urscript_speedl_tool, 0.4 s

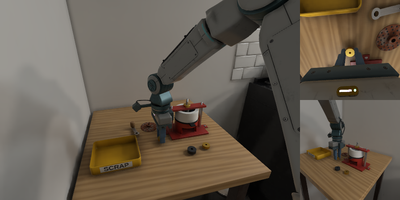R 30 383 498, 1 100 0, -23 0 97, 25. Camera 407, -1 41 91, 100 4 0

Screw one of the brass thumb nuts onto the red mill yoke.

speedl(in_tool([-0.017, 0.016, -0.174, 0.01, 0.00, -0.90]), a=5)
rq_move(216)
